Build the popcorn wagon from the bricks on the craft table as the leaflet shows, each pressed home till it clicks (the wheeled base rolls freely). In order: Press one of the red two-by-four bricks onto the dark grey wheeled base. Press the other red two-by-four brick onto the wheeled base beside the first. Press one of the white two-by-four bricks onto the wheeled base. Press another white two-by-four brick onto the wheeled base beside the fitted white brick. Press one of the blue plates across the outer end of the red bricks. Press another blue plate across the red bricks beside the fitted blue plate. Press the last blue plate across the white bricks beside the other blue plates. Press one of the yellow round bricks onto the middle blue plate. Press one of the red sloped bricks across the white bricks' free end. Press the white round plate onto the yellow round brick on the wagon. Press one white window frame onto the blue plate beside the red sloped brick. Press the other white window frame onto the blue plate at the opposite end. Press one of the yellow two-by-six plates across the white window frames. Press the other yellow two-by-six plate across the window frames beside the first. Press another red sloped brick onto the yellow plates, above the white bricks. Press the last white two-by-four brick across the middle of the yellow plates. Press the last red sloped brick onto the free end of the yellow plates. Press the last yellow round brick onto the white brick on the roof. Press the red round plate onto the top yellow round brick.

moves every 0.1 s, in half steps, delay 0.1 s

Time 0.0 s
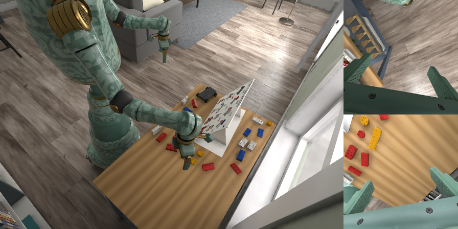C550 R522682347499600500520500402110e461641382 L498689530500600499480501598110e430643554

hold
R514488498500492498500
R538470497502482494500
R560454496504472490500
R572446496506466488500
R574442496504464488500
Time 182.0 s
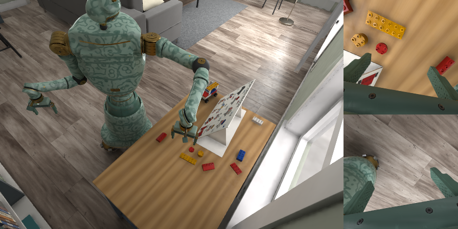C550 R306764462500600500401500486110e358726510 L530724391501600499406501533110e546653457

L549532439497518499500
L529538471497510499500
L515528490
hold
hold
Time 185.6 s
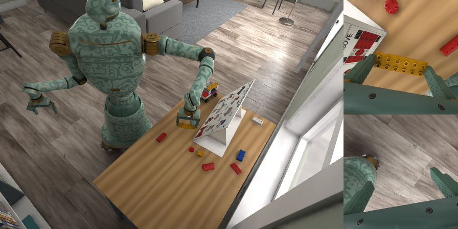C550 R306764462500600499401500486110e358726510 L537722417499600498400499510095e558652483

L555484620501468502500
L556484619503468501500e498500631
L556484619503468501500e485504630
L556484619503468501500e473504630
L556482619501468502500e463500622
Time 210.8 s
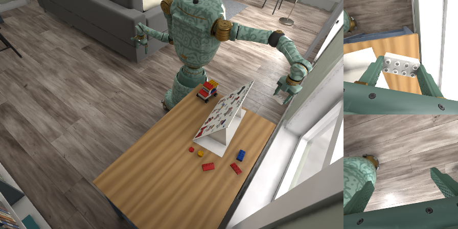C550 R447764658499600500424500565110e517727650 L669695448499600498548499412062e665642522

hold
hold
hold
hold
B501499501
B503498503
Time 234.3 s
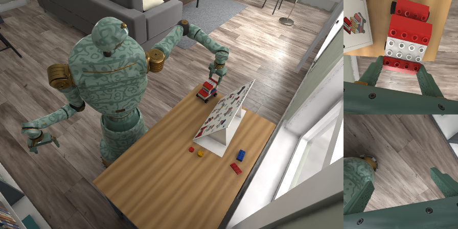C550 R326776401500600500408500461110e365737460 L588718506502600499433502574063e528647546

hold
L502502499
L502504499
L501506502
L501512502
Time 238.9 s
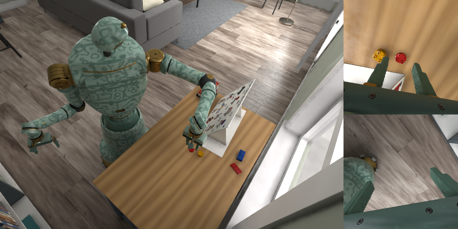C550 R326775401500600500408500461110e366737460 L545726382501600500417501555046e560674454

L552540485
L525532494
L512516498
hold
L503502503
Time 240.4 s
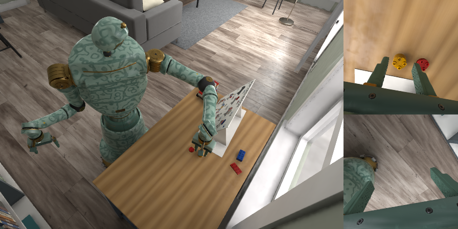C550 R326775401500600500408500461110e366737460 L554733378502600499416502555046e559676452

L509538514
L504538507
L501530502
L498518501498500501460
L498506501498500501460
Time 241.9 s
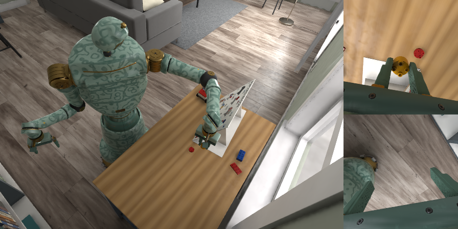C550 R326775401500600500408500461110e366737460 L556716380500600498416501554030e561669454

L503368509500498500500
L509390541500496500500
L517416577501494502500
L524454610503492501500
L525480627503490501500
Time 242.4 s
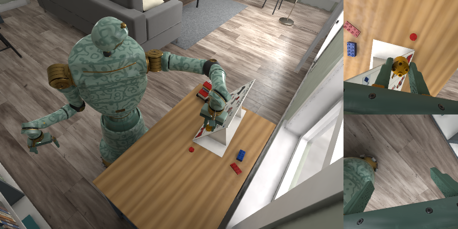C550 R326776401500600500408500461110e366737460 L558688391500600497414501552030e563655460

L524496631503490501500
L527498632503490501500
L527502632503490501500
L527506632501488502500
L525512633501488502500
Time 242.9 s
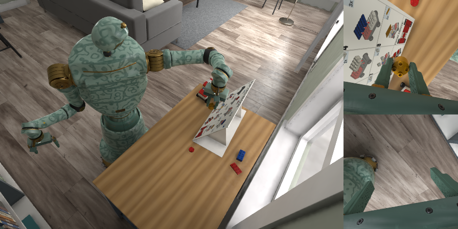C550 R326775401500600500408500461110e366737460 L565687425500600497410501544030e565657491

L526518630503490501500
L526524630503490501500
L525528628503490501500e439504615
L526530630503490501500e431496609
L525532628502490499500e425500598
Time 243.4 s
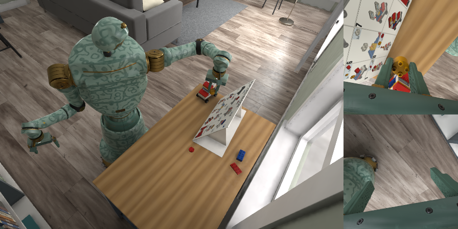C550 R327775401500600500408500461110e365737460 L572693458499600498406500535030e554663522

L525538627500490500500e421510587
L524542625500490500500e421510574
L525540620502490499500e429510559
L522538613502492499500e437510546
L517538585502494499500
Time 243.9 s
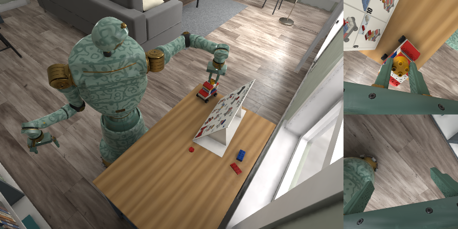C550 R326775401500600500408500461110e365737460 L579703490500600498404500527030e534665544

L510534556500496500500
L504520526
L501506510
hold
hold
hold
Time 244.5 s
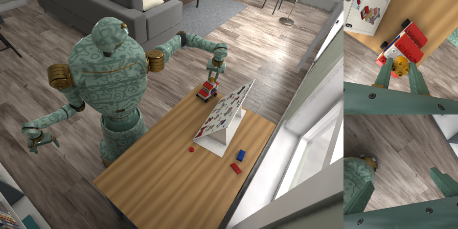C550 R326775401500600500408500461110e365738460 L581709501500600498403500525030e527667549

hold
L499500498
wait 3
L503506501501498497500
L503510503503498497500
L503510501503498497500
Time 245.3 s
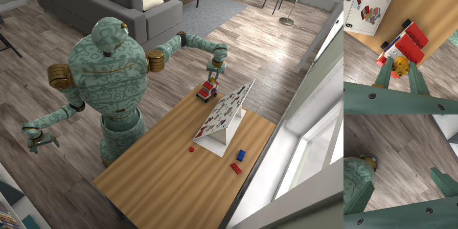C550 R326775401500600500408500461110e365738460 L582709501500600498403501524030e527667548

L500508500
L500506500
L499504503
hold
hold
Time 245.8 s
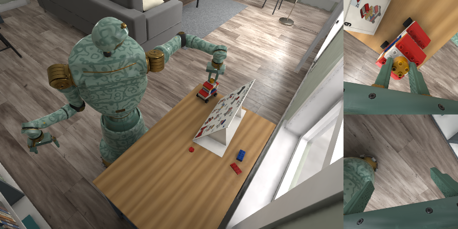C550 R326775401500600500408500461110e365738460 L582712501502600500403502523030e527668549

L500500500
L502502499
hold
L500504500
L500508500
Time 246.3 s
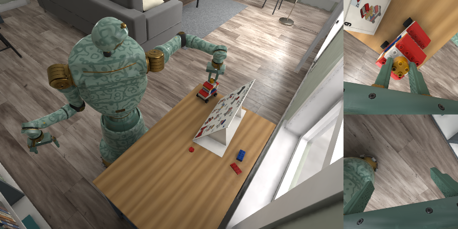C550 R326775401500600500408500461110e365738460 L582712501501600500403502523030e527668548

L500512500
L500514500
L500514500
hold
hold
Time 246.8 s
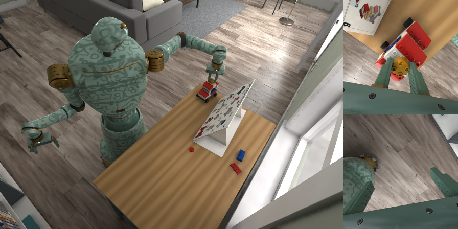C550 R326776401500600500408500461110e365738460 L582713501502600499403502523030e527668549

hold
hold
hold
L501508502
L501504502
L501502502
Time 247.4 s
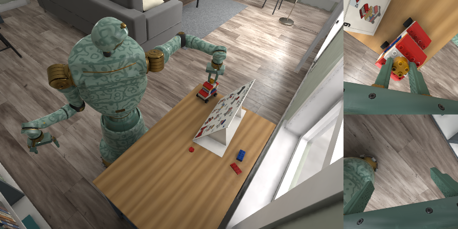C550 R326776401500600500408500461110e365738460 L582713501502600499403502523030e527668549

L500502500500500500510
L500500500
hold
hold
L500496500e500508500
L500474500
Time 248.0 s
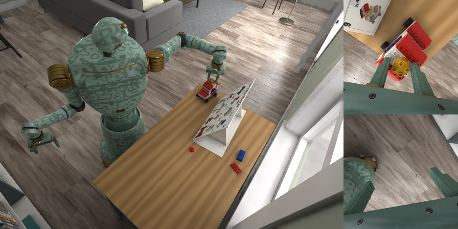C550 R326775401500600500408500461110e365738460 L582713501502600499403502523040e527668549

L498450492500502500500
L486446458500508500500
L473460418500512500505e539488477
L464482390501516502500e555504463
L459500381501520502500e565510449
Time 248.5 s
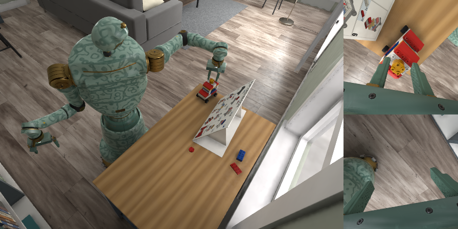C550 R326775401500600500408500461110e365737460 L579703492502600499404502528044e531664546

L457508375500520500500e570510439
L457508375500520500500e573506428
L456506373500520500500e574500417
L457508375498520501500e569496408
L456508373498520501500e566490398
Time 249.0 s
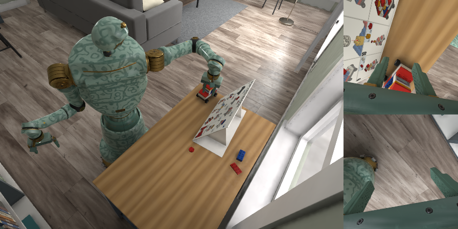C550 R326776401500600500408500461110e366737460 L569704464502600500409501543045e549666529

L459508375498520501500
L458508373498520501500
L459508375497520499500
L457508375499520498500
L457508375500520500500
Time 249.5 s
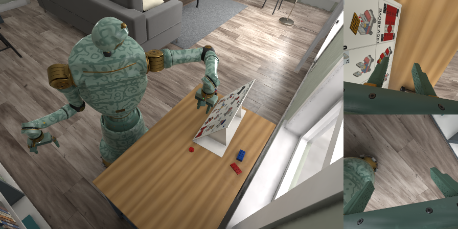C550 R326775401500600500408500461110e365737460 L558706431501600500419501558045e564661499

L458508373498520501500
L460510372497520499500
L461526380497520499500e484496381
L466550396497518499500e479508397
L478582434
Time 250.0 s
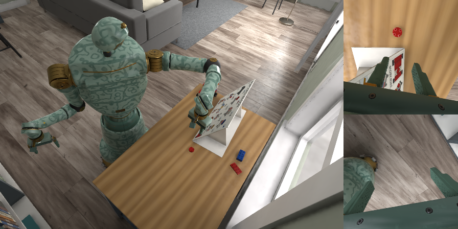C550 R326775401500600500408500461110e365737460 L545709395502600500432501573045e564658465

L490604470498506501500
L499594492
L502570499
L501542502
L501520502
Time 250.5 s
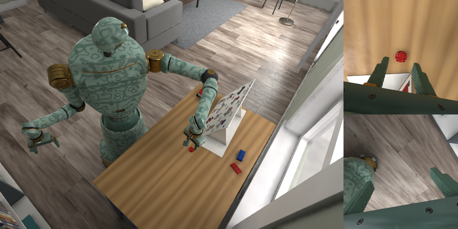C550 R327775401500600500408500461110e365738460 L542731386501600500436501577045e561667455

hold
hold
hold
L502518506498500501500
L506536511497500503500
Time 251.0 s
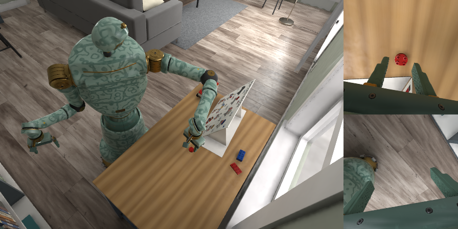C550 R326775401500600500408500461110e365738460 L542733386501600499436501577045e561668456

L506548513
L505546509
L502534506
L501518502
L501506502
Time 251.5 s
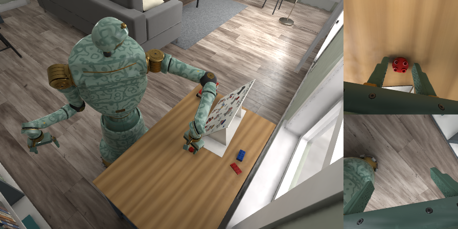C550 R326775401500600500408500461110e365738460 L543744388500600498436501577045e562673458

L501502502500500500460
L500500500500500500460
L500498500500500500460
hold
L498494501
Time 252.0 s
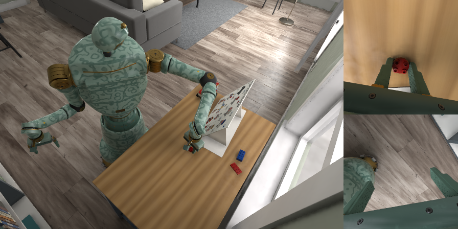C550 R326775401500600500408500461110e365738460 L543745388500600498436501577031e562673458

L498474501
L500448500
L500416500
L500394500
L500380500
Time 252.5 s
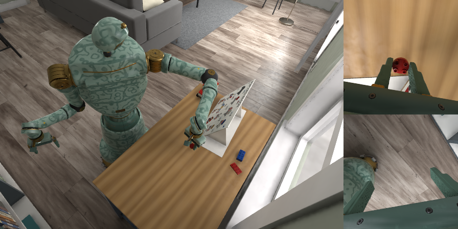C550 R326775401500600500408500461110e365738460 L543735388500600498436502577031e562669459

L502376506
L511392534
L520416567
L532452597501500502500
L536480615
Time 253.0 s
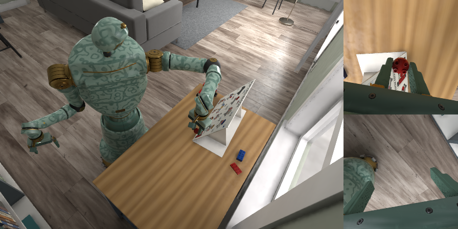C550 R326776401500600500408500461110e365738460 L546705397500600497436502577031e564658467

L538496622
L538498622503502501500
L538498622
L538498622
L538500622
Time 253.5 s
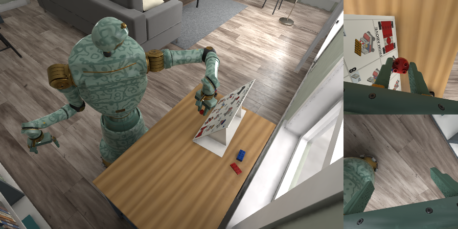C550 R326775401500600500408500461110e365738460 L557704428500600497437502577031e564661498

L538500622500500500500
L538498622501502502500e443522607
L540498622e438518594
L540500622e433510590
L541500623e428500583
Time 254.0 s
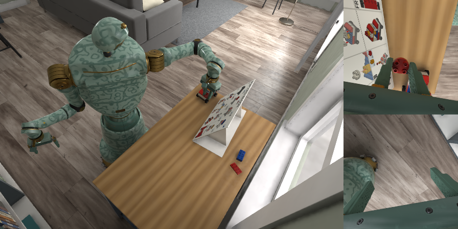C550 R326775401500600500408500461110e365738460 L567704460499600497437502578031e551666527

L539498624e429492572
L540498622e431488560
L539498618e437484550
L537500612502502499500e445482539
L529504589e459486528
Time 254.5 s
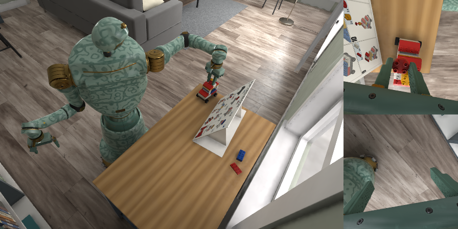C550 R326775401500600500408500461110e365738460 L577704490499600497437502578031e533665545

L520508561e472494518
L511510532
L504508511
L501504502
hold
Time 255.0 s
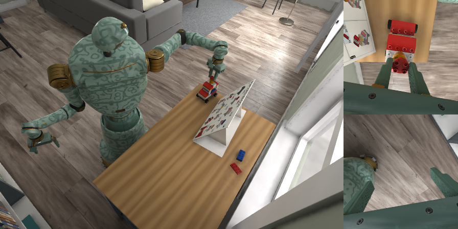C550 R326775401500600500408500461110e365738460 L581706501500600498438501578031e527664549

hold
L502506499499498498500
L504512499501498496500
L504512499501498497500
L500508500
L500506500
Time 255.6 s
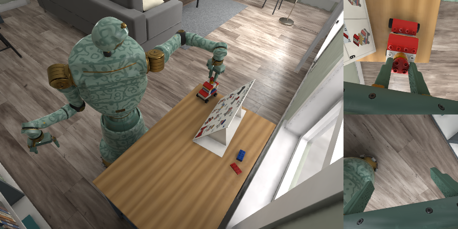C550 R326775401500600500408500461110e365737460 L581708501502600498437502578031e526665549

hold
L499502503
hold
L500500500
L501502497
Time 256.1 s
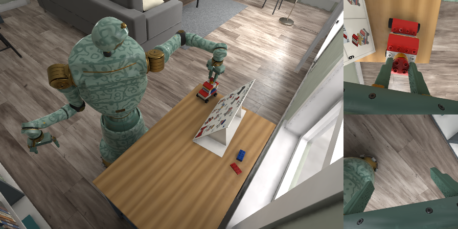C550 R326775401500600500408500461110e365737460 L581709501502600499437502578031e526665549

hold
L500504500
L500508500
L500512500
L501514502
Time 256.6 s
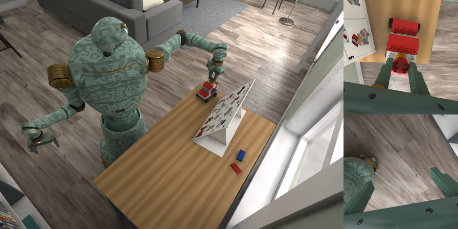C550 R326776401500600500408500461110e365737460 L581709501502600499437502578031e527665549

L501514502
hold
hold
hold
hold
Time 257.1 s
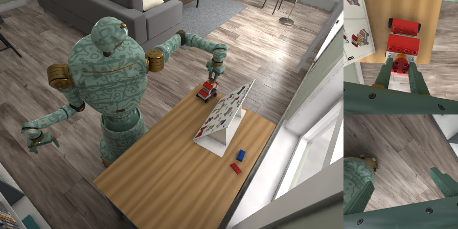C550 R326776401500600500408500461110e365737460 L581710501502600499437502578031e526666549

hold
L501508502
L501504502
L500502500
L500500500500500500510
hold
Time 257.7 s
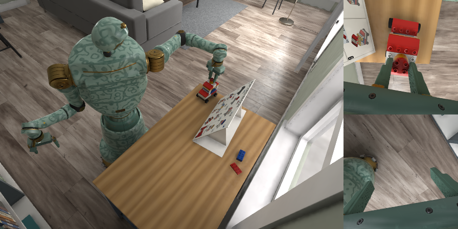C550 R326776401500600500408500461110e365738460 L582710501502600499437502578031e526665549

hold
hold
L498494501
L496474499e500494500
L487452498e497484503
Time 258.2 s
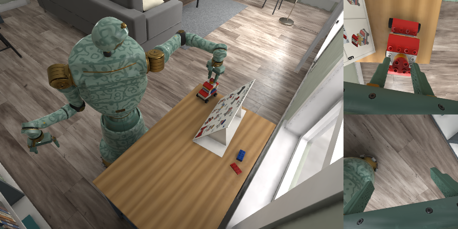C550 R326775401500600500408500461110e365737460 L581709501502600499437502578041e526665549

L455438490e484478509
L421434484500500500529e468478517
L403436479e462482519
L403440479e467482515
L420454482e478486509
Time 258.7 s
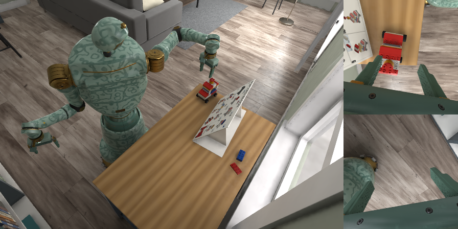C550 R326775401500600500408500461110e365738460 L565693498503600499437503578070e521661552

L441468488e487490504
L468482494
hold
hold
hold
